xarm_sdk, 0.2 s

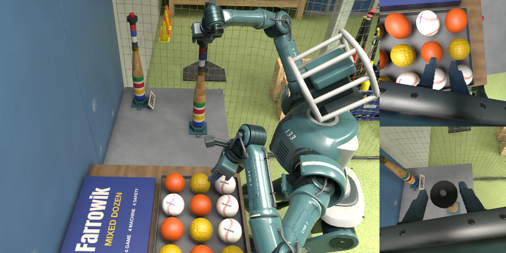R 484 -278 474, 26 -66 -71, -93 -37 0, 59. L 345 249 294, 42 -6 -91, -13 -99 0, 24. Base. Camera 305 870 1030, 14 -74 -66, -98 -21 2
right.set_servo_cartesian([484.1, -278.0, 474.1, 179.9, -45.0, -68.0])
right.set_gripper_position(454)
left.set_servo_cartesian([344.8, 249.0, 294.4, 180.0, -24.8, -7.6])
left.set_gripper_position(189)
base.move(0.0, 0.0, 0.0)

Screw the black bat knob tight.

right.set_servo_cartesian([484.0, -278.1, 474.0, 179.9, -45.0, -67.0])
base.move(-0.2, -0.1, 0.0)
